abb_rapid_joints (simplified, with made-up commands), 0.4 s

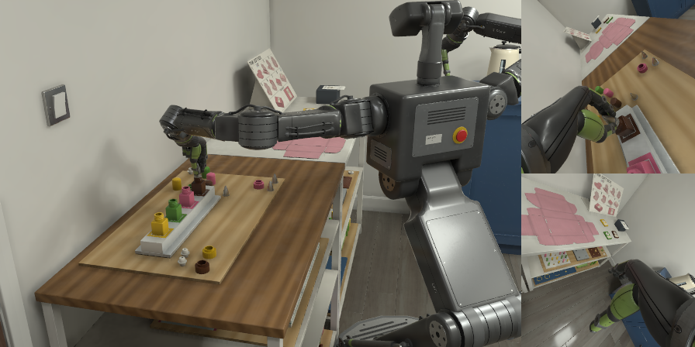R joints -1 114 32 122 -78 74 -136, 381 -308 314, 0 0 -100, 100 0 0, 96, tips 15 -12 123, 21 106 124, 4 106 125, -13 107 122, -28 104 102. L joints 72 111 -79 84 135 -66 -73, 294 596 125, 8 -1 -100, -81 58 -7, 9, tips 15 -32 124, 24 -55 125, 6 -58 124, -10 -43 56, -22 -42 51. Torso joints 344. Base. Camera -1220 925 707, 88 -31 -36, -34 -94 -3
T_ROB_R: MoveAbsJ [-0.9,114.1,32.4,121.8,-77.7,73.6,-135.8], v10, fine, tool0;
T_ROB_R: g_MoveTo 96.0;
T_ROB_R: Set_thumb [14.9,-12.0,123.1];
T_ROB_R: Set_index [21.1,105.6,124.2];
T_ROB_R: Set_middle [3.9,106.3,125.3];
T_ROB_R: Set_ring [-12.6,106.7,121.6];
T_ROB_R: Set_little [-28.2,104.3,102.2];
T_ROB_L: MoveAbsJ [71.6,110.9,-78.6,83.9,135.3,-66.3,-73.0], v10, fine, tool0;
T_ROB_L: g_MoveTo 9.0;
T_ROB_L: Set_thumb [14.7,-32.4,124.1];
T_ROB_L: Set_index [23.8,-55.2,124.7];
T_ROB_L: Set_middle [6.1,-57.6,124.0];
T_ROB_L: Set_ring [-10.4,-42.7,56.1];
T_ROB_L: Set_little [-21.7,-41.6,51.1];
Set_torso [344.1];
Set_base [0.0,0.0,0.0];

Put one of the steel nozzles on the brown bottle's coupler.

T_ROB_R: MoveAbsJ [-1.1,114.5,32.5,121.7,-77.6,73.4,-135.7], v10, fine, tool0;
T_ROB_L: MoveAbsJ [71.6,110.2,-81.3,83.6,135.9,-64.7,-74.6], v30, fine, tool0;
T_ROB_L: g_MoveTo 0.0;
T_ROB_L: Set_thumb [16.7,-51.4,117.1];
T_ROB_L: Set_index [22.3,-48.8,122.0];
T_ROB_L: Set_middle [5.7,-49.1,120.6];
T_ROB_L: Set_ring [-10.6,-43.0,55.9];
T_ROB_L: Set_little [-21.0,-41.5,51.3];
Set_base [0.2,0.1,0.0];
